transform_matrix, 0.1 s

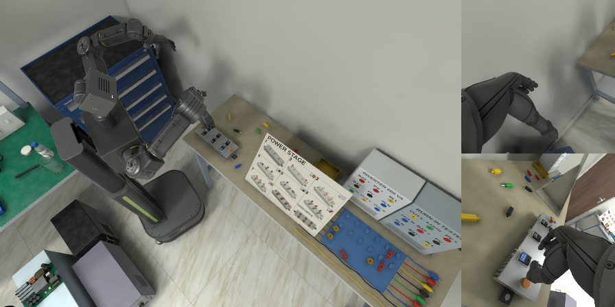R 450 -36 80, -7 6 -100, 21 -98 -7, 15, tips 14 20 90, 15 58 91, 5 37 62, -8 34 55, -18 33 50. L 448 331 312, 0 0 -100, -100 0 0, 81, tips 13 10 103, 18 -89 104, 3 -90 105, -11 -90 102, -24 -88 86. Base. Camera 186 -795 1211, 21 43 -88, 84 -55 -7
right matrix: 0.976 0.206 -0.070 0.450 0.210 -0.976 0.058 -0.036 -0.056 -0.071 -0.996 0.080; gripper: 0.015; thumb: 0.014 0.020 0.090; index: 0.015 0.058 0.091; middle: 0.005 0.037 0.062; ring: -0.008 0.034 0.055; little: -0.018 0.033 0.050
left matrix: 0.000 -1.000 -0.003 0.448 -1.000 0.000 -0.002 0.331 0.002 0.003 -1.000 0.312; gripper: 0.081; thumb: 0.013 0.010 0.103; index: 0.018 -0.089 0.104; middle: 0.003 -0.090 0.105; ring: -0.011 -0.090 0.102; little: -0.024 -0.088 0.086
base: 0.000 0.000 0.000

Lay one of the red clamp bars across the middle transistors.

right matrix: 0.976 0.205 -0.072 0.434 0.210 -0.976 0.057 -0.036 -0.059 -0.071 -0.996 0.095; thumb: 0.015 0.021 0.091; middle: 0.006 0.037 0.062
left matrix: 0.000 -1.000 -0.002 0.448 -1.000 0.000 -0.002 0.331 0.002 0.002 -1.000 0.312
